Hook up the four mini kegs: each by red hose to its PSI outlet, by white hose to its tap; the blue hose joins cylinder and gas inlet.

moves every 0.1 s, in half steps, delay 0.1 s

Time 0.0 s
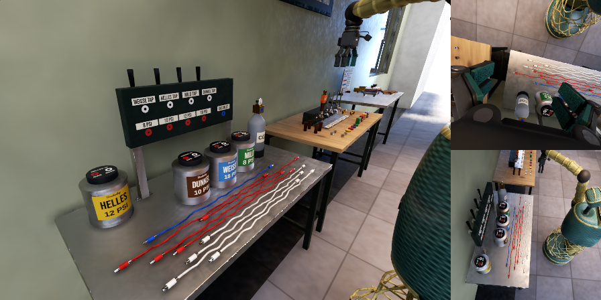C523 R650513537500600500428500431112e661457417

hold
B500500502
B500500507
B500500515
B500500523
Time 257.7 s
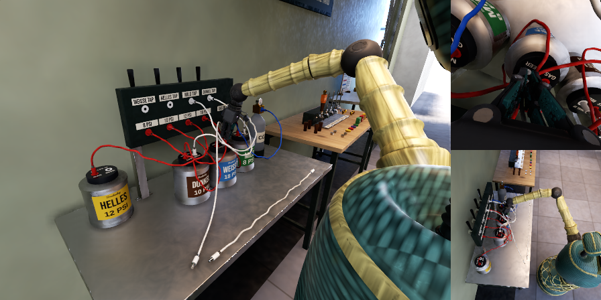C523 R503595515472595515451500413008e613504441

R500516500498500496500
R499504498499500498500
R499496498500500500500
hold
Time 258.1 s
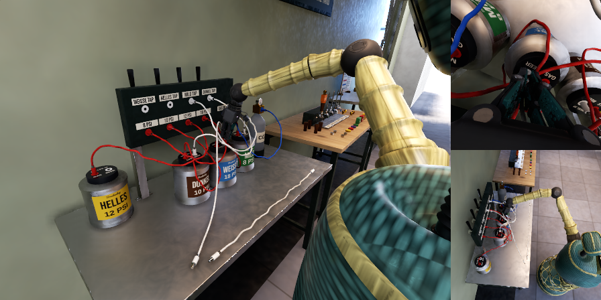C523 R503595515472595515451500413008e613503440

R499494498500500500524
hold
hold
hold
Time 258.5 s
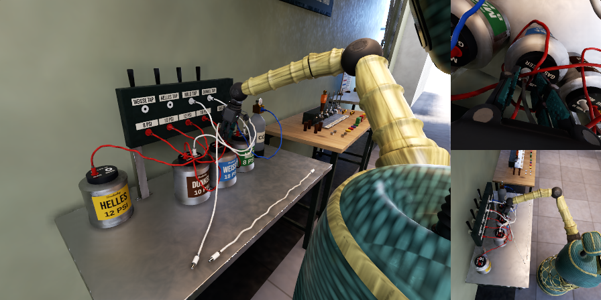C523 R503594515473595515451500413032e613503440

hold
R504492495
R510478490
R517458481
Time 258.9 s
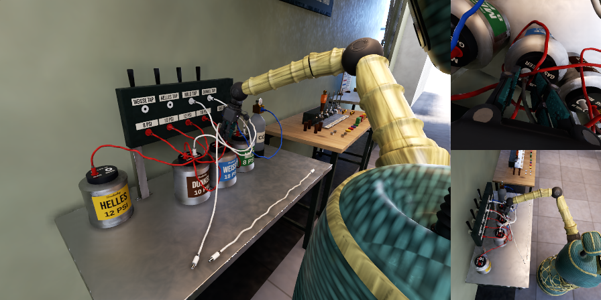C523 R504593514472595515451500413032e614502440

R525438475e540476478
R530414472e548472471
R532396471e548466467
R531384469497500499500e544464464
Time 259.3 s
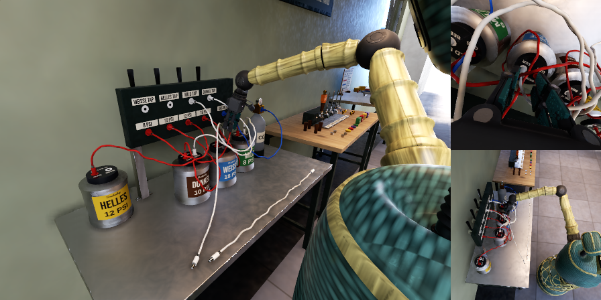C523 R510578509472595516451500413032e621497435

R532382466494500501500e542470465
R542400456479500503500e552492478
R558422443463500504500e562514496
R576452431444500506500
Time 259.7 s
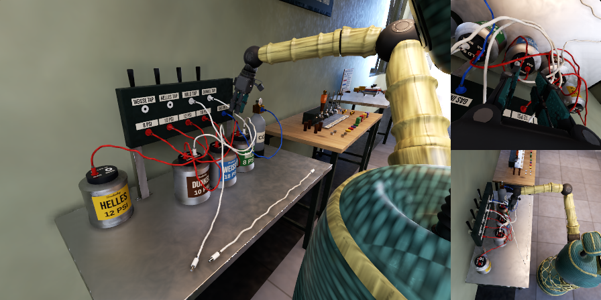C523 R518555500470595506451490413032e632492428

R589476417428498506500
R595488407421496502500
R595490404421496498500e573564521
R586496402428496494500e566560516
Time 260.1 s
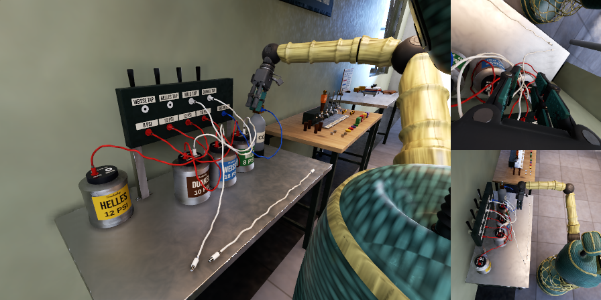C523 R537549482467585460453448429032e648501430

R570506404437496489500e551548510
R535526405445498483500e526532511
R497546408453502478500e499518514
R464564410462506473500
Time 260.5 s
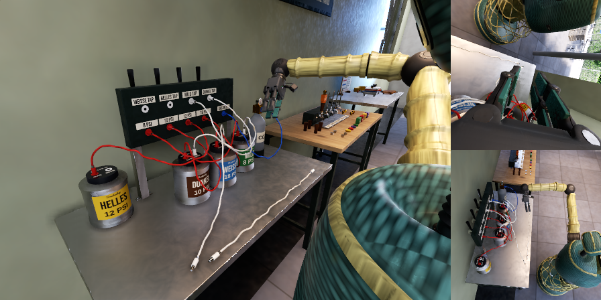C523 R548553462473563427448427456032e660511432

R443576410470508471500
R435580410477514471500
R433580411484520470500
R435582410489524467500
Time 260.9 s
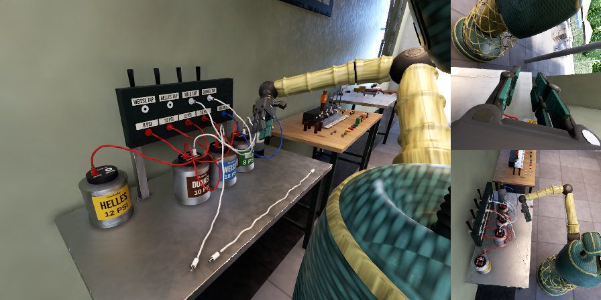C523 R536569443478552417431432476032e653509435

R435582410493526467500e443470500
R433582411494530469500
R434582413494534469500
R434582413492538470500
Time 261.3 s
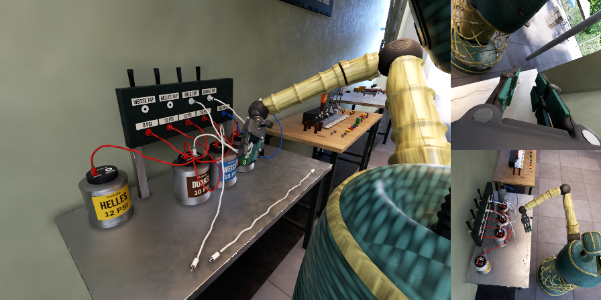C523 R522586425474552419414450495032e640503435

R433584411490540474500
R434582413486540475500
R435582415481540478500
R434582413479540482500
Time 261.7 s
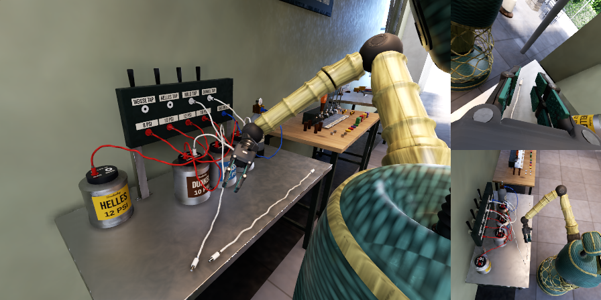C523 R507603407462551423408468524032e625500437

R434582413475540484500
R435578415470538487500e442582557
R438578417468536488524e428584551
R443578431472524490500e417586544
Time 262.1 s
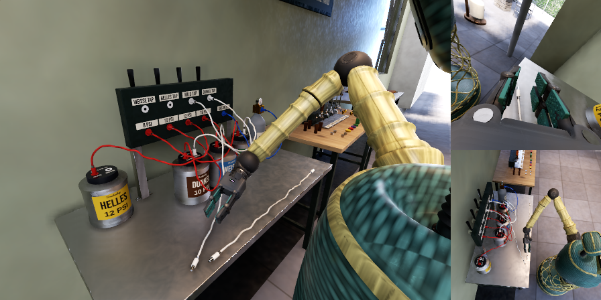C523 R493620389447540426416486553033e611512446

R447576449477506492500e408588537
R454570475483480494500
R466566496491460496500
R475562505497454499500
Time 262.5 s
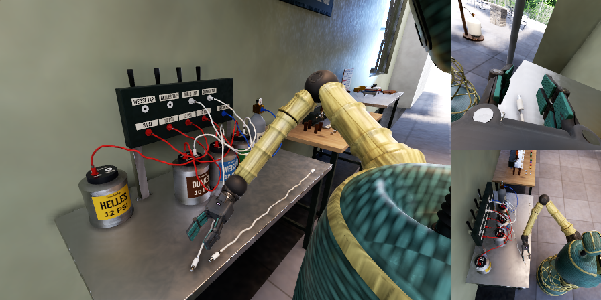C523 R483635380452531418413499550056e590527453

R482558508500458500500
R491546509500472500500
R496532505500486500500
R500516500
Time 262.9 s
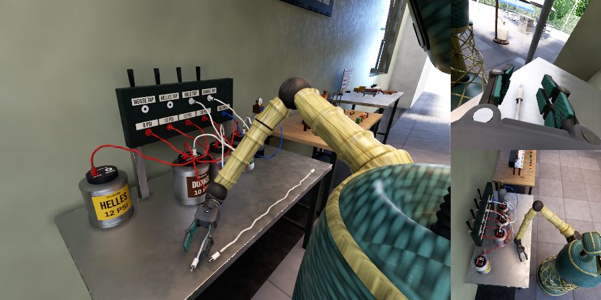C523 R480646382475531408403500526056e567532449

R499504498
hold
hold
hold
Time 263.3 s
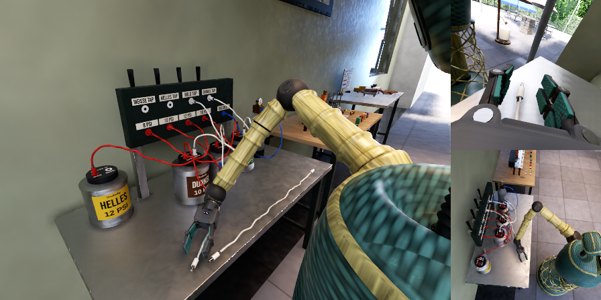C523 R479647382476531408403499525056e565534449

hold
R500502500
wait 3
R499508494500500500465
R497516490500502500500
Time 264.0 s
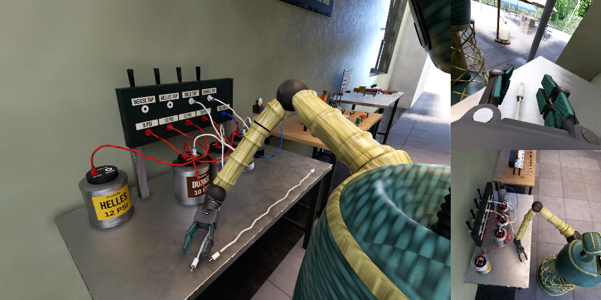C523 R479648382476531408403499525056e565534450

R497520490
R500520496
R501520497
R500518500500500500508
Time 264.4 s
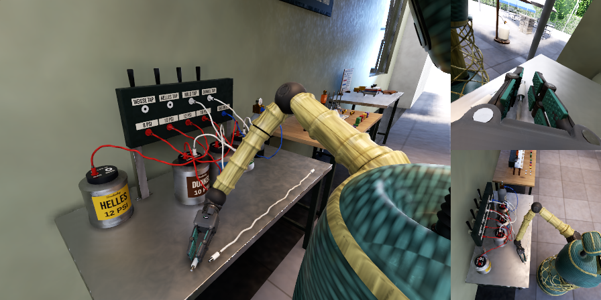C523 R479652380475531408403499526021e563537450

R500512500
hold
hold
hold
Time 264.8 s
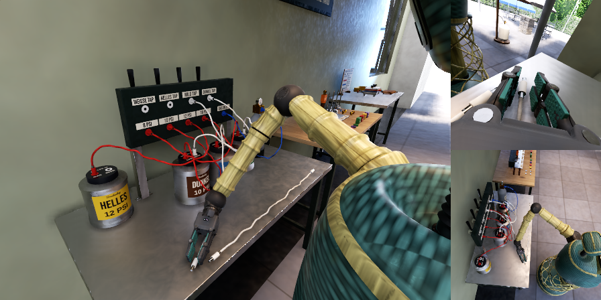C523 R479654380475530408404499526028e563539451

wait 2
R502504499502500499490
R502504499502500499490
R502504499502500499490
R499504498502500499482
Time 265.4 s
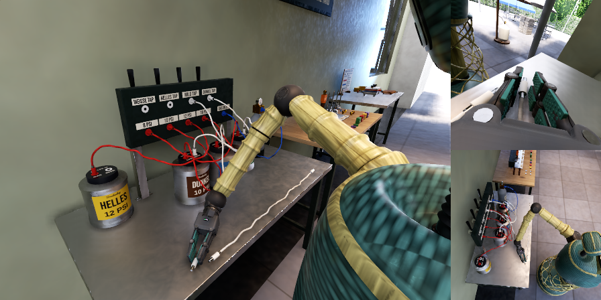C523 R479654380475530408404500526018e563539451

hold
hold
hold
hold
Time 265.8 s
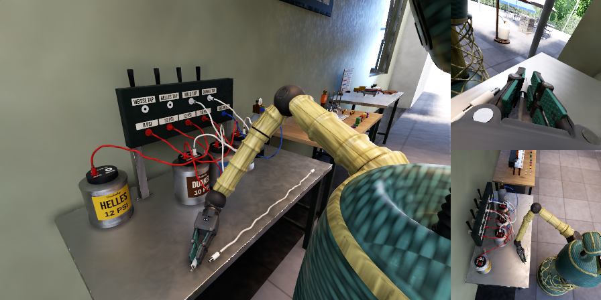C523 R479654380475531408404500526014e563539451

R500492500
R500480500500504500500
R502460504500516500500
R507446508500530500500
R509436516502546499500
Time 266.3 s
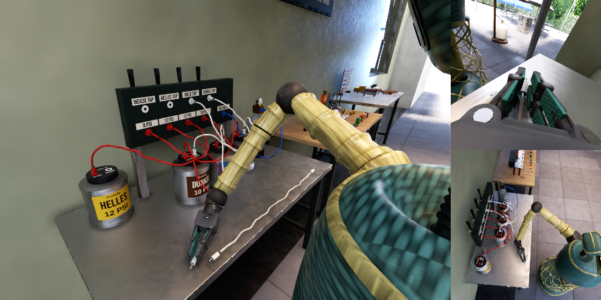C523 R479650381470531410405500531014e567536451

R507432521502556499500
R503420526505554497500
R497408531509548495500
R486396533511538491500
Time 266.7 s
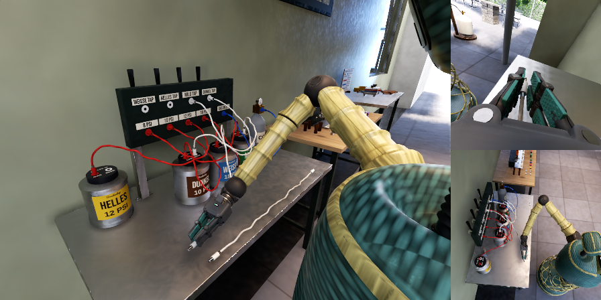C523 R480635385440533427423500563014e595530455

R480390534512530489500
R476384536515528490500e551398444
R475380537513530491500
R477376540511536491500
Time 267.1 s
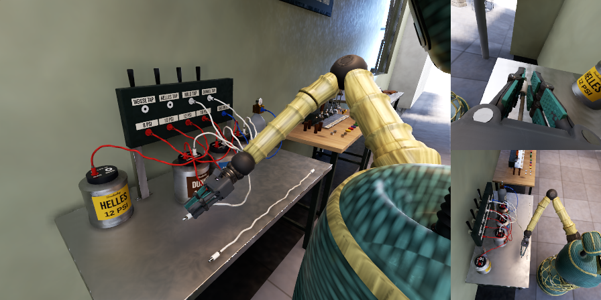C523 R477611393427544447441498581014e611512446

R475372541511542491500
R474372540514546492500
R474370540515550494500
R475372541517554498500
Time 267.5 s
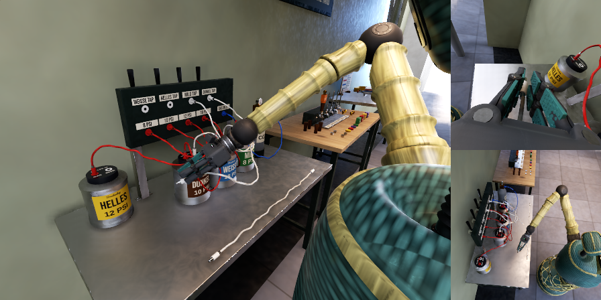C523 R472584402418552475467494594014e620490429

R475376546518558499500e524472464
R467394557523558504500e490472469
R453412565528560505500e451468472
R438442582533562509500e407474481
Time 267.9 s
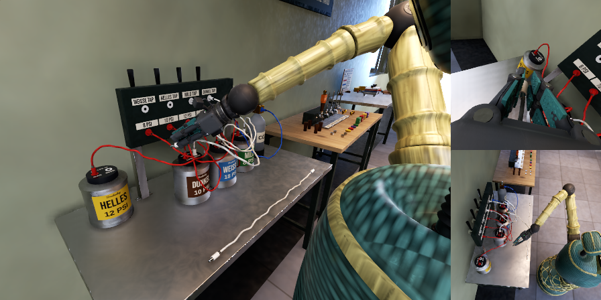C523 R467558412417554516507481598014e624481419

R427470600536562515500e369478481
R418488607534556516500
R415496606528546514500
R415500606520532512500
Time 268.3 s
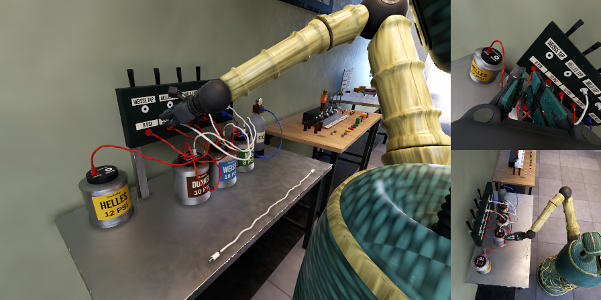C523 R453549432431538561549462579014e601476415

R418504607513516507500
R423506597505506502500
R431506582
R445504558
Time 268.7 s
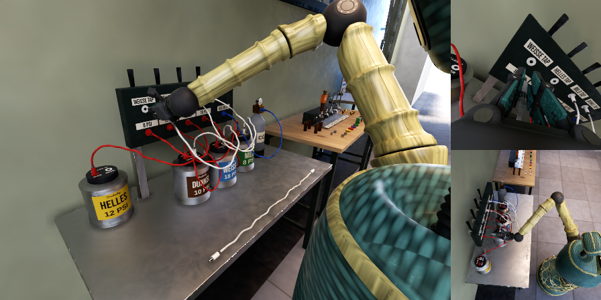C523 R437549455440528575562458566014e580482417

R464504534e471516505
R482504517
hold
hold
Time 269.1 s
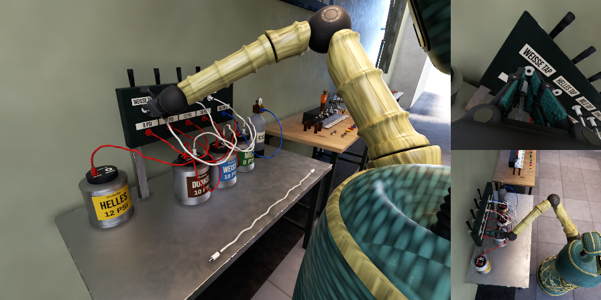C523 R428549464440528575562458566014e574485419

hold
hold
hold
hold
R492500511
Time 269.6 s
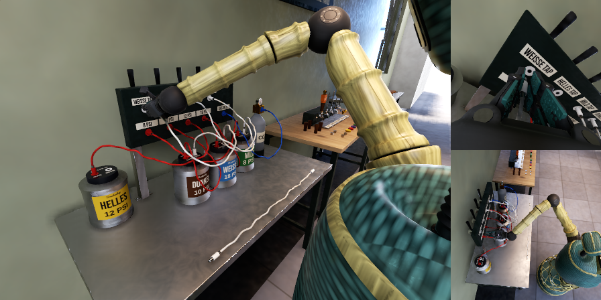C523 R428549464440528575562458566014e574485419

R487496521
R483496528
R484496525
R487496518
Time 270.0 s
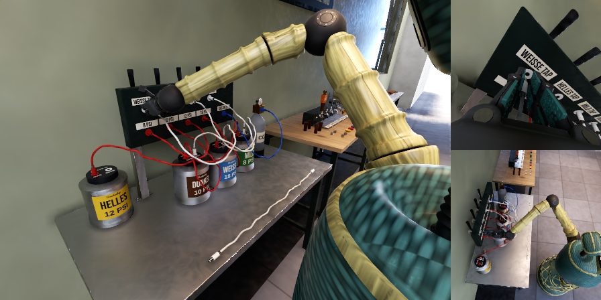C523 R425549468440528575562458566014e572487420

R490498510
R490498508
R490498508
R490500508
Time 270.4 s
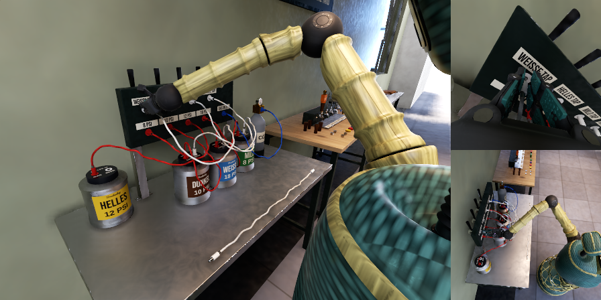C523 R423549471440528575562458566014e570488421

R490500508
hold
R495500503
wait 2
R490502510501498502500
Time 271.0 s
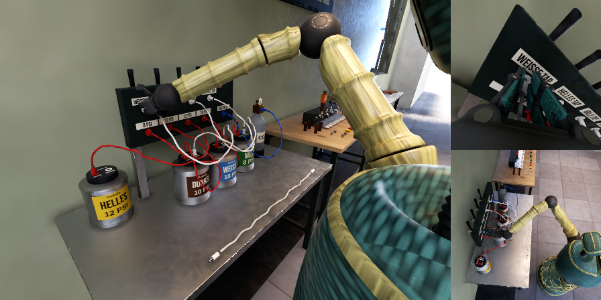C523 R422549472440529575562458566014e569489421

R484502516504498503500
R481504520
R480504522502498504500
R477504524
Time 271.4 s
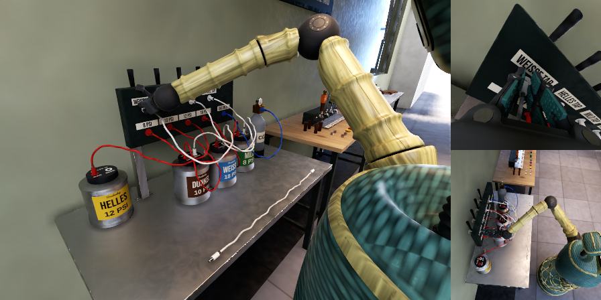C523 R421549473440528575562457566014e568490421

R480506525505498504500
R482506521506496506500
R482506521507496508500
hold
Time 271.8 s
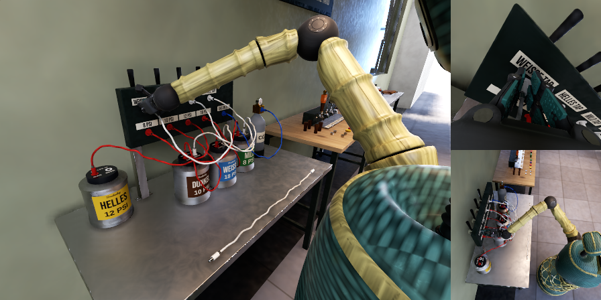C523 R420549474439527575562458566014e567491422

hold
hold
R489504513502498504500
R494502506501498502500
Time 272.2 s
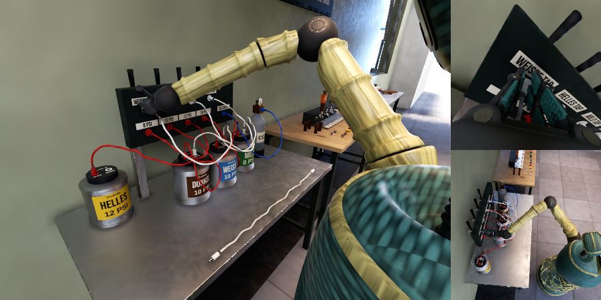C523 R421549474438525575562458566014e567491422

R498502501500500500500
R501502497
hold
R501502497500500500517
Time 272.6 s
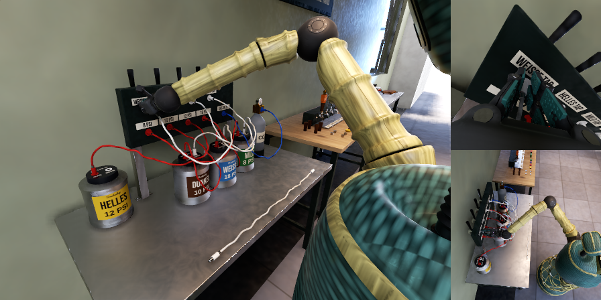C523 R421549474438525575562458566014e568491422

hold
hold
R502498499
hold
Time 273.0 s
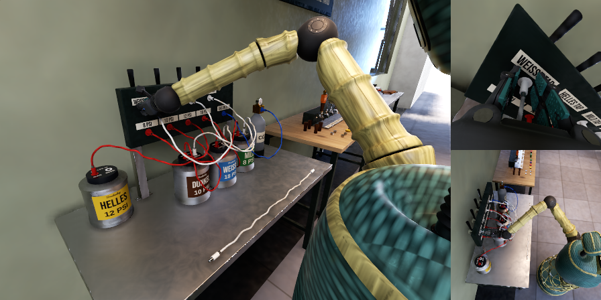C523 R421549474439525575562458566031e568491422

R505494493
R511488483
R524478464
R536468450
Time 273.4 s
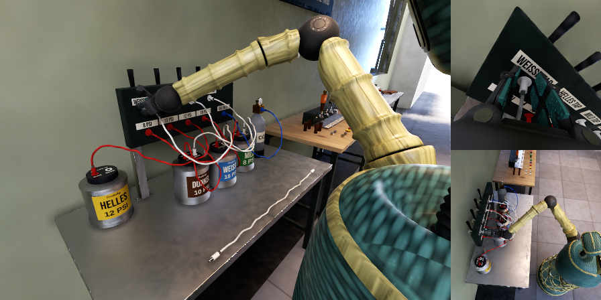C523 R422548472438525575562458566031e570490422

R553464434e548456471
R566466425e560452467
R578466418500498500500e574454468
R587470413498496501500
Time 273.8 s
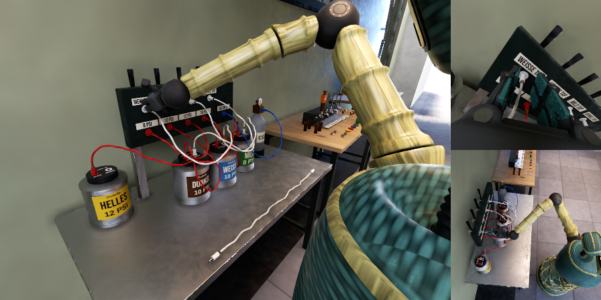C523 R432541459438525575562458566031e580481416

R591474413494484501500
R589478412490470503500e633492509
R582484421487458505500e646508520
R575490424485450506500e650536536
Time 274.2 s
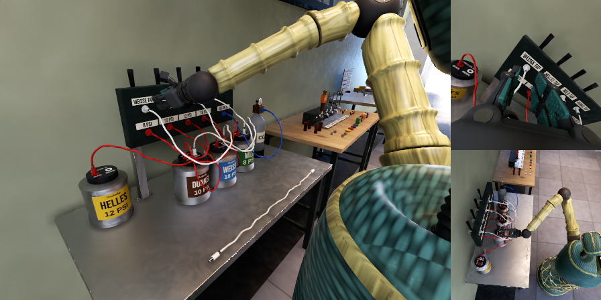C523 R451535440429526566555461574031e603476414

R568498428485444506500e646564554
R563512436485440506500
R561524441485438506500
R558552447484436504500
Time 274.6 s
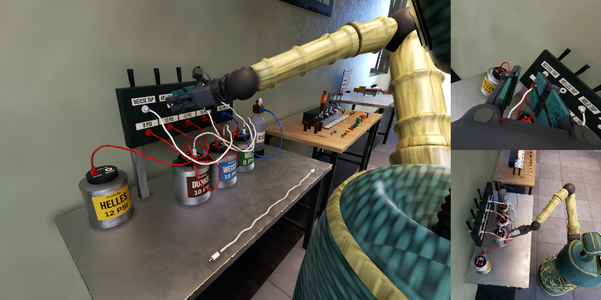C523 R466535424409527532524471593031e633487423

R555580456484434504500
R551604465484436504500
R551616472486440503500
R549620473488446500500
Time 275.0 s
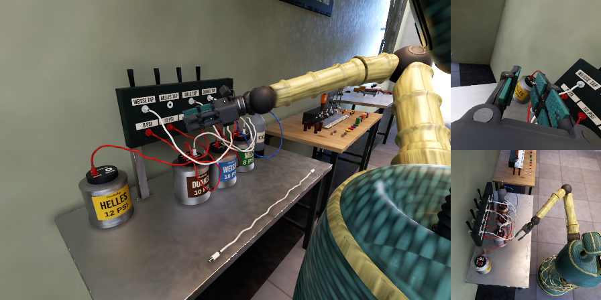C523 R478550414404525485481482596031e650511437

R546622472490450499500
R546622472491458496500
R548624476493464495500e488552527
R548622476496468493500e487546526
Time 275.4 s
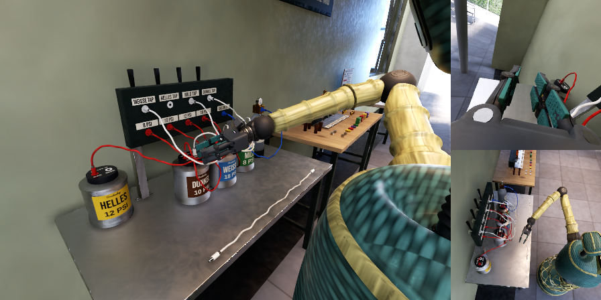C523 R488576408415522451448489585031e652528446

R546622475498474492500e483542523
R546624475498478492500
R546622477498482492500
R542620477501486493500
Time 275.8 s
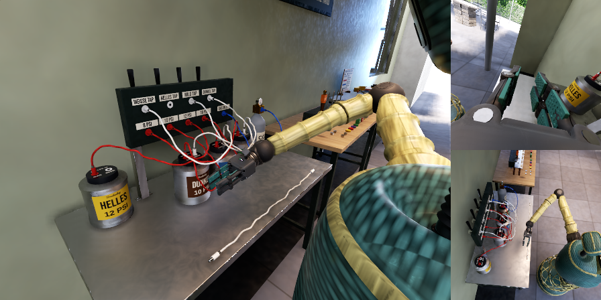C523 R498602403428524435433494574031e649538451

R533618473502490492524
R516616466502492492500
R499612464502494492500
R483602466502496492500
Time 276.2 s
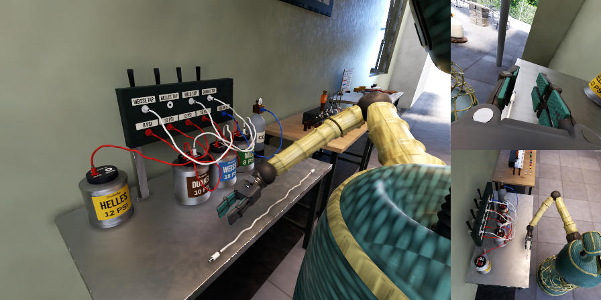C523 R505627397434528430427497568045e643547456

R477584467
R481558474
R487534484502500499500
R494514494
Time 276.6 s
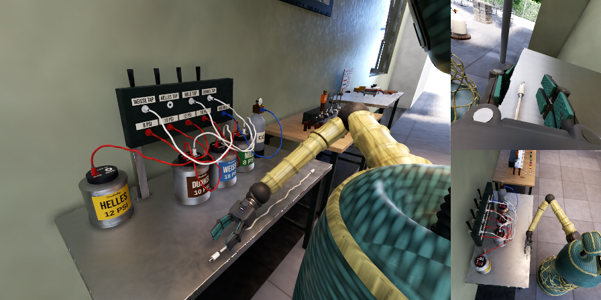C523 R501646390437530429425500566055e630558461

hold
hold
hold
hold
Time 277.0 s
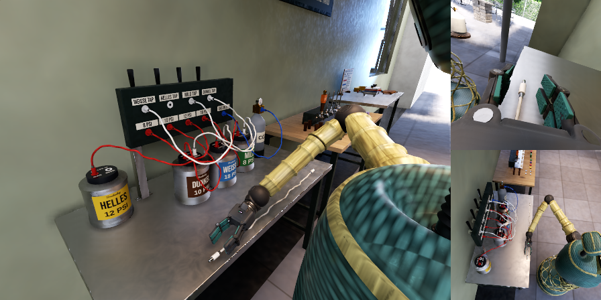C523 R500648390437531429425499566055e629559462

R491508491500500500465
R483514486
R483520486499502498500
R490522490e491528505
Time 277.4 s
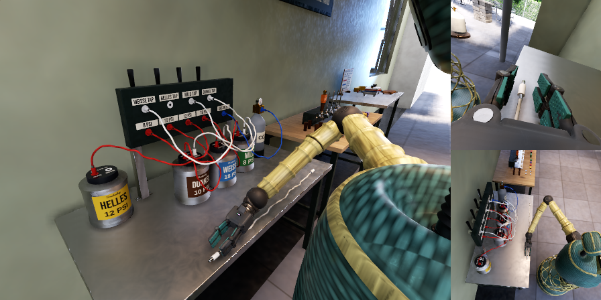C523 R498650388437531429425500566029e626560462

R496520493
R497518495
R496512497
hold
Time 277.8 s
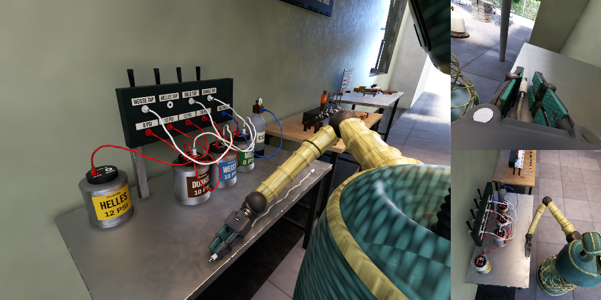C523 R497654387437531429425500567020e624565463

R499504498500500500480
hold
hold
hold
